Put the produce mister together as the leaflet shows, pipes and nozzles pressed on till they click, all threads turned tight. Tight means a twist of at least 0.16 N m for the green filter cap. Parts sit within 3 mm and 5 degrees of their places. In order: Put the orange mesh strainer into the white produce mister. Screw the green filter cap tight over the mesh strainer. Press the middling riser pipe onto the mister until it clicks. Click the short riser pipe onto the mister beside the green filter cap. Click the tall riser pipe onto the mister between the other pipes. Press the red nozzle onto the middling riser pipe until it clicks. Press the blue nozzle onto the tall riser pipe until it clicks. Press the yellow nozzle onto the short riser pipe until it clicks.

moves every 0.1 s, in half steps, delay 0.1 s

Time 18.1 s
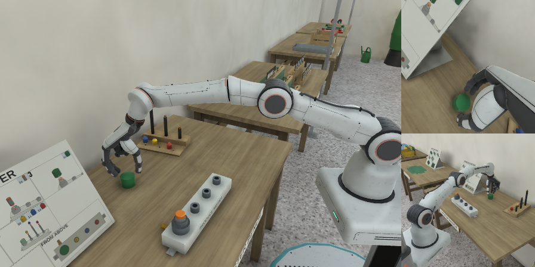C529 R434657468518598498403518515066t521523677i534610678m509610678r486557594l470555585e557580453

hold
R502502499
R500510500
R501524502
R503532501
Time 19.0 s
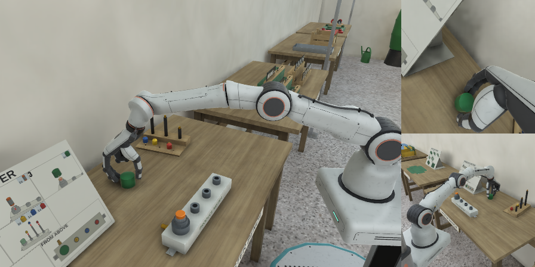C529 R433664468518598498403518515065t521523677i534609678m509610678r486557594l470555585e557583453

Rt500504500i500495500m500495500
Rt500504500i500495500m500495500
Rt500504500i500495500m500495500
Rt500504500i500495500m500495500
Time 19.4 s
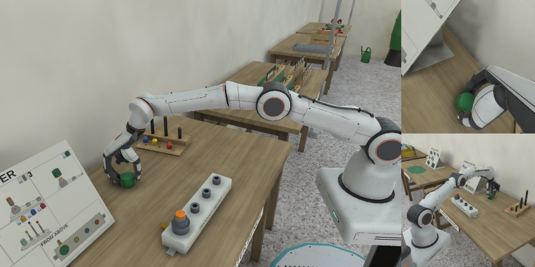C529 R434665468518598498403518515054t521528677i534603678m509604678r486557594l470555585e557582453

Rt500501500i500499500m500499500
Rt501510498i499496499m500496498r500500498l500500498
Rt501520496i499492498m500492497r500500496l501500496
Rt502526494i498488497m499489496r500500496
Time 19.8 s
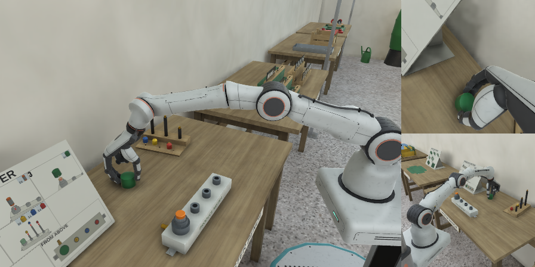C529 R434665468518598498403518515049t522530677i534600678m509600678r486557593l470555584e557582453

Rt501524494m499489496r500500496l501501496
Rt502524494i498486497m500487496r500500496l501501496
R502496499r500500496
R505484497r500501496l500501497
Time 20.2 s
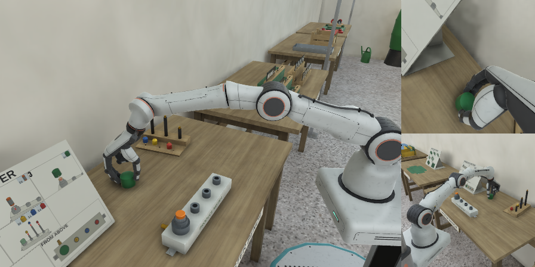C529 R434665468518598498403518515046t522533676i533600678m508600678r486557588l470556579e557582453

R508470490500498500500r499501496l500501497
R523458472498486501500
R540456453500470500500t501523495m499487496r499501497l500501497
R548456444500458500500
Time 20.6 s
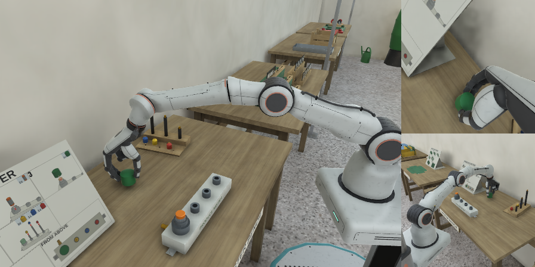C529 R435660465518598498402518511046t522533676i534600678m509600678r486557583l470558575e559576453

R547460442500452500500
R543466447499448498500r500502498l500501499
R541468451499446498500
R541472455497446499500
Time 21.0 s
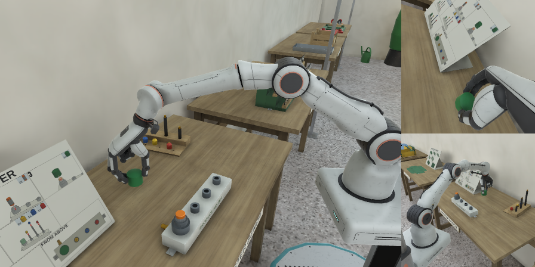C529 R445652453517598506404517477046t521533676i534600678m508599678r486559581l469559573e565562450

R539472456496448498500r500502499
R536474458496448498500
R536476458499448498500
R535476461499448498500
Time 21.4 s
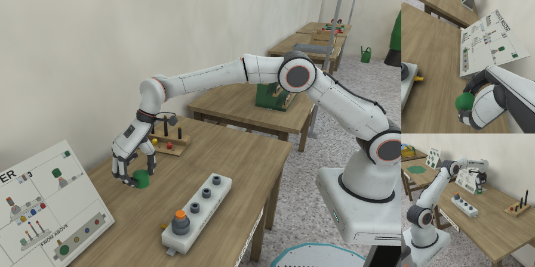C529 R453646444513598511421518441046t521533676i534600678m508599678r486561579l469559572e568558449

R535476461498448497500
R535480461498448497500
R535480461498448497500
R537478460499448498500
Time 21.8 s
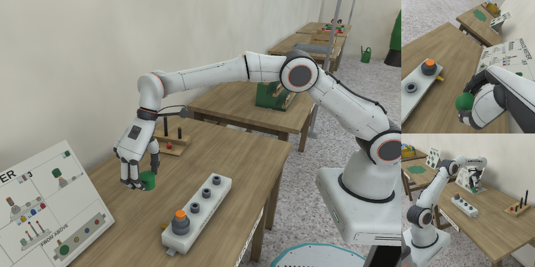C529 R459642437509598516445518418046t521533676i534600678m508599678r486561579l469559572e569557447

R537478460499448498500
R537478460498448497500
R539480459498448497500
R539480459501448497500
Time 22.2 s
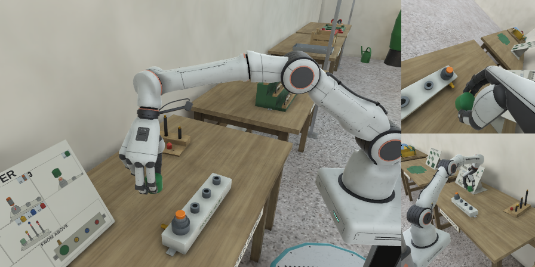C529 R467637427501598518486518403046t521533676i534600678m508599678r486561579l469559572e568558444

R542480457501448497500
R544480453501448497500
R545480450501448497500
R551482445500448496500
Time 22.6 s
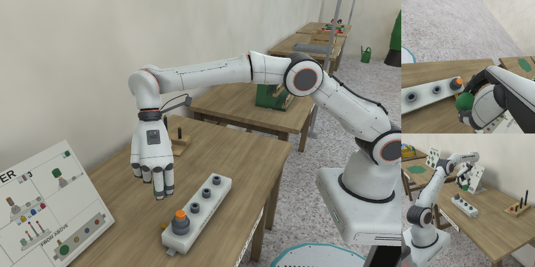C529 R475633417494598518524518405046t521533676i534600678m508599678r486561579l469559572e569557439

R554488441500452496500
R549500446501466497500
R541514455501480497500
R525524476
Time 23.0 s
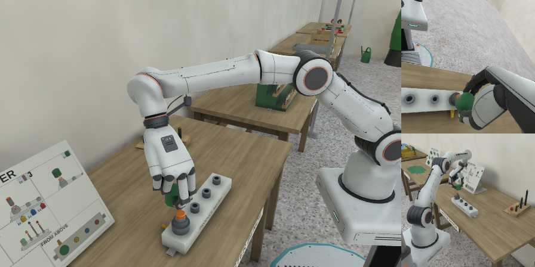C529 R485631405489598515555519418046t521533676i534600678m508599678r486561579l469559572e572554432

R511526491499498498500
R503516501
hold
hold
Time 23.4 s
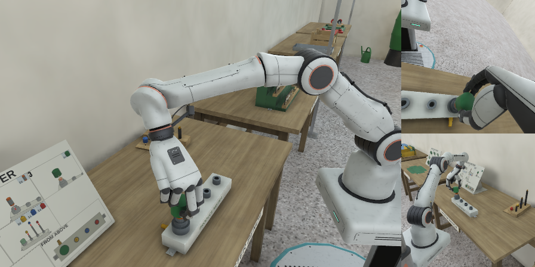C529 R488636401489598515558518421046t521533676i534600678m508599678r486561579l469559572e572553430

R504498502
hold
hold
R501504509498500497500
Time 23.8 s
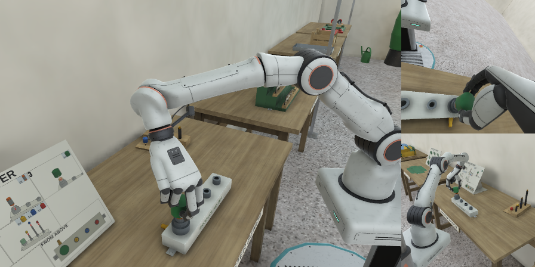C529 R488636401489598514558518421046t521533676i534600678m508599678r486561579l469559572e572553430

R499512514496500493500
R498522513
R502526503
R503522501
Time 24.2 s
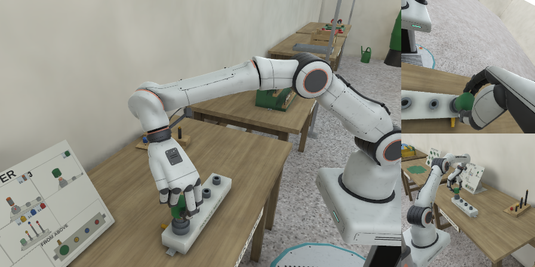C529 R488639403493599513558515420046t521533676i534600678m508599678r486561579l469559572e570556431

R503518501
R503514501
R503512501t500524495
R501510502
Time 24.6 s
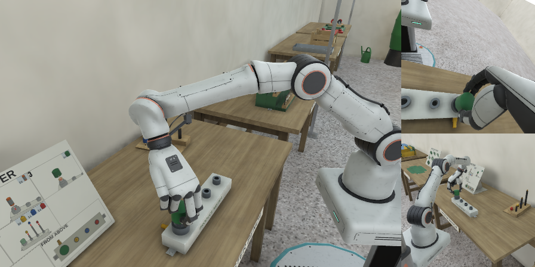C529 R488644403493599513558515420046t521533676i534600678m508599678r486561579l469559572e569556431

R502510503
hold
hold
hold
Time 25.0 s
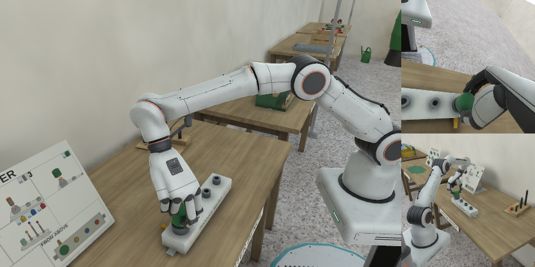C529 R488646403492599513558515420046t520533676i534600678m508600678r486561579l469559572e569557431

R501500502500526500500
R498500501500556500500
R498500501500578500500
R498500504498590501500
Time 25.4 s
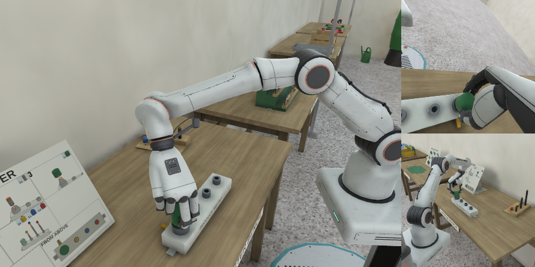C529 R488646403496599515542515410046t520533676i534600678m508600678r486561579l469559572e572553432

R498500504499594503500
R499500505499596503500
R499500505499590503500
R499500505500582504500
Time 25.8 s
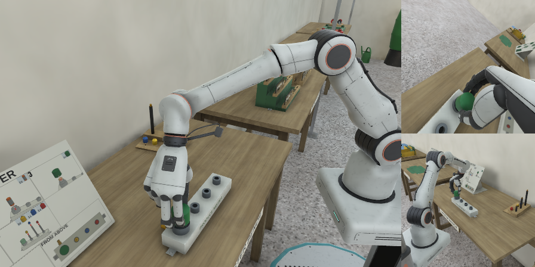C529 R488646403508599513467515407046t520533676i534600678m508600678r486561579l469559572e583542435

R500500507502576503500
R500500507502568503500
R500500507501558502500
R500500507501552502500
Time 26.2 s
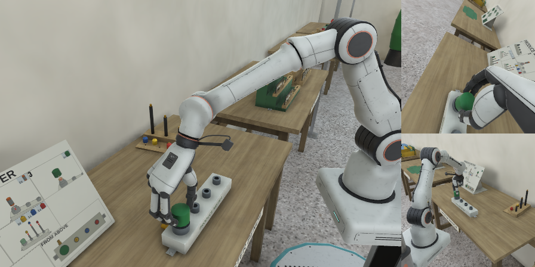C529 R487646403513599508424515437046t521533676i534600678m508600678r486561579l469559572e593534435

R500500507501552502500
R502500508503552501500
R502500508503550501500
R502502508503548501500
